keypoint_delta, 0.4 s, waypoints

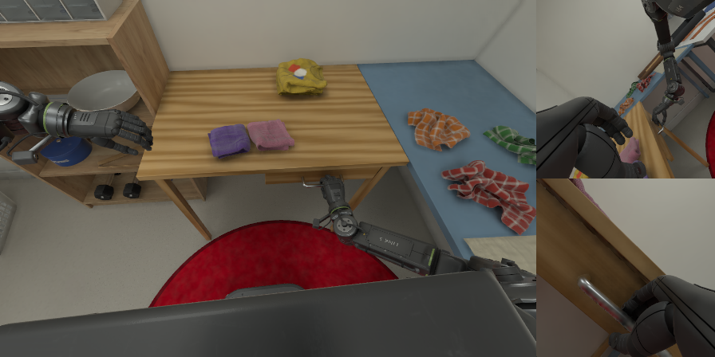R 197 640 380, -5 75 66, -6 -66 75, 13, tips 13 27 105, 18 52 105, 4 52 105, -11 49 102, -24 55 92. L -283 350 303, 42 90 13, -90 43 -4, 31, tips 13 -18 104, 18 -61 105, 3 -61 105, -11 -61 102, -23 -63 91. Base. Head -6 57. Camera 1332, 0 84 54, 100 0 0

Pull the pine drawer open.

R500501501500491509501508490t499507500i500492500m500492500r500497499l501499500 L499500500497501499505497500t500500500i500500500m500499500r500501500l500500500 B500500500 E500499
